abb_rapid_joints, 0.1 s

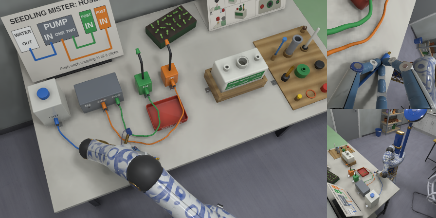R joints -17 56 3 83 150 -85 37, 467 20 18, -40 -64 -65, -91 18 38, 7, tips 0 -10 147, 10 6 147, -10 6 147. Torso joints 460. Base. Camera 175 170 1242, 32 -25 -91, -58 -81 2
MoveAbsJ [-17.5,55.6,3.2,83.0,149.8,-85.3,37.2], vmax, fine, tool0;
g_MoveTo 6.6;
Set_thumb [0.0,-10.1,146.6];
Set_index [10.3,5.8,146.8];
Set_middle [-10.1,6.3,146.8];
Set_torso [460.2];
Set_base [0.0,0.0,0.0];

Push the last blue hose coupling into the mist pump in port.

MoveAbsJ [-17.6,54.0,3.4,84.0,149.3,-85.8,36.5], vmax, fine, tool0;
g_MoveTo 0.0;
Set_thumb [0.0,-4.3,143.9];
Set_index [2.0,1.4,142.5];
Set_middle [-1.7,0.8,142.4];
Set_base [0.2,-0.1,0.0];
